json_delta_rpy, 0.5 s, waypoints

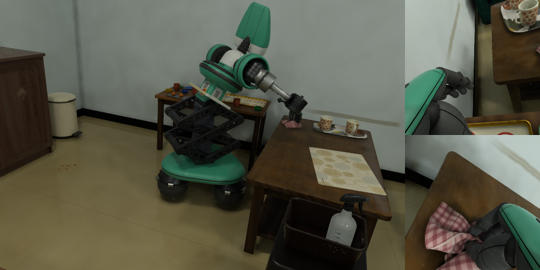R 633 -43 481, 0 1 -100, 84 54 1, 0, tips 17 50 121, 23 61 128, 3 47 123, -12 47 121, -28 49 109. L 602 303 679, -9 -22 -97, -92 38 0, 88, tips 15 5 125, 21 -99 126, 4 -98 125, -12 -99 122, -28 -99 105. Base. Camera -788 -1676 1183, 38 84 -38, 92 -38 8

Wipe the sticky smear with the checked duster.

{"right": {"position": {"x": 63.5, "y": 12.7, "z": -3.7}, "rotation": {"roll": -0.3, "pitch": 0.5, "yaw": 0.1}, "thumb": {"thumb_x": 3.2, "thumb_y": 26.7, "thumb_z": -16.9}, "index": {"index_x": -4.2, "index_y": -31.4, "index_z": -14.1}, "middle": {"middle_x": 2.2, "middle_y": -5.4, "middle_z": -3.6}}, "left": {"position": {"x": 0.3, "y": -0.1, "z": -0.2}, "thumb": {"thumb_x": 0.0, "thumb_y": 0.2, "thumb_z": -0.1}, "index": {"index_x": 0.0, "index_y": -0.2, "index_z": -0.8}, "middle": {"middle_x": 0.0, "middle_y": -0.4, "middle_z": 0.0}, "ring": {"ring_x": -0.1, "ring_y": -0.6, "ring_z": 0.1}}, "base": {"forward": 0.1, "left": 0.0, "turn_left": 0.0}}
